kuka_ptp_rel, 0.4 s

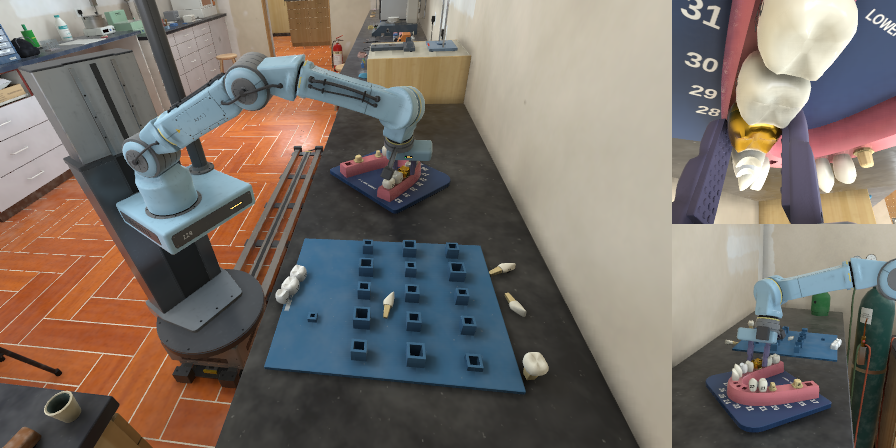R joints -20 56 10 51 -13 88 -121, 652 334 65, -15 31 -94, -89 -45 0, 32. Torso joints 451. Camera 1017 -368 491, -51 61 -61, 79 61 -6

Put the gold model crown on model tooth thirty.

PTP_REL {A1 0.01, A2 -0.01, A3 0.00, A4 0.04, A5 0.04, A6 -0.10, A7 0.03}
GRIP(47.0)
